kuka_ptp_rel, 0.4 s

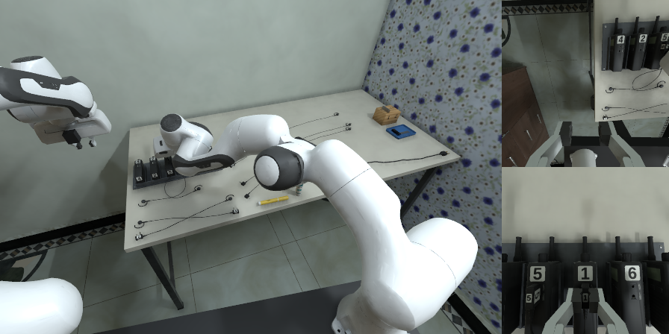R joints 24 71 25 51 -54 42 -125, 767 135 81, 50 6 -86, 13 -99 1, 8. L joints -31 12 26 114 -4 54 -178, 656 415 254, 3 -4 -100, 9 -99 4, 30. Camera -82 -15 760, 72 -13 -68, -18 -98 0

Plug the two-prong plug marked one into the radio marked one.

R: PTP_REL {A1 0.01, A2 0.06, A3 0.01, A4 -0.08, A5 0.01, A6 0.02, A7 -0.04}
R: GRIP(26.0)
